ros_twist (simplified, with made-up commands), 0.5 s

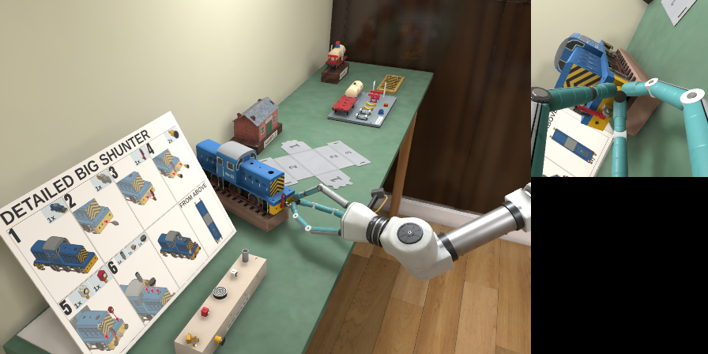R 582 -332 72, 95 -29 -14, -13 4 -99, 5, tips 0 -9 198, 8 4 199, -7 5 199. Base. Camera 241 507 676, 39 -77 -51, -89 -45 1

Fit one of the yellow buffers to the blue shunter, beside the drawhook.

twist: {linear: {x: 0.010, y: -0.002, z: 0.000}, angular: {x: 0.00, y: 0.00, z: 0.00}}
gripper: {position: 0.011}
thumb: {thumb_x: 0.000, thumb_y: 0.000, thumb_z: 0.000}
index: {index_x: 0.000, index_y: 0.000, index_z: 0.000}
middle: {middle_x: 0.000, middle_y: 0.000, middle_z: 0.000}
cmd_vel: {linear: {x: 0.000, y: 0.000}, angular: {z: 0.000}}
